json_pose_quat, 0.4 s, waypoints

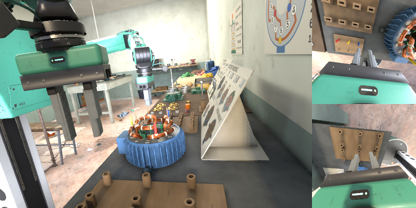R 568 -342 1033, 1 0 -100, -96 -26 -1, 32. L 518 191 942, 0 -2 -100, -1 -100 2, 21. Base. Camera 749 -570 1122, -25 94 -23, 97 22 -13
{"right": {"position": [0.568, -0.342, 1.033], "rotation": [0.003, -0.795, 0.607, -0.003], "gripper": 0.032}, "left": {"position": [0.518, 0.191, 0.942], "rotation": [0.011, 1.000, -0.005, 0.000], "gripper": 0.021}, "base": [0.000, 0.000, 0.000]}

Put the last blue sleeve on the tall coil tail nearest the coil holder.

{"right": {"position": [0.569, -0.342, 1.033], "rotation": [0.007, -0.793, 0.609, -0.001]}, "left": {"position": [0.501, 0.212, 0.872], "rotation": [0.014, 1.000, -0.006, -0.004]}}
